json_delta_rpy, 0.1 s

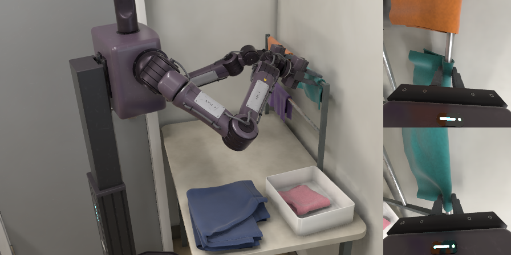R 687 -227 423, 87 -24 -42, 41 -12 91, 21. L 741 -33 421, 93 -26 -26, 25 -7 96, 22. Base. Camera -344 -1450 1081, 34 81 -47, 91 -42 -7

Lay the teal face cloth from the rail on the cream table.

{"right": {"position": {"x": -1.2, "y": -0.4, "z": 0.9}, "grip": 0.17}, "left": {"position": {"x": -1.6, "y": 0.3, "z": 0.5}, "grip": 0.18}}
